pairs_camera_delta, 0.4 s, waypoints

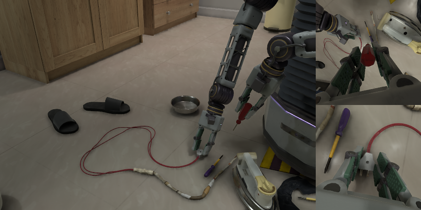R 175 173 1162, -32 94 9, -82 -33 47, 34. L 286 11 934, -26 74 62, 72 58 -39, 26. Camera 756, -2 -87 -49

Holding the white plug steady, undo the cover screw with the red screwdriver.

R: position x=+25 y=-6 z=+10 rotation rx=-2.0 ry=+9.7 rz=+2.6 grip=-6 | L: position x=+0 y=+0 z=+0 grip=-26
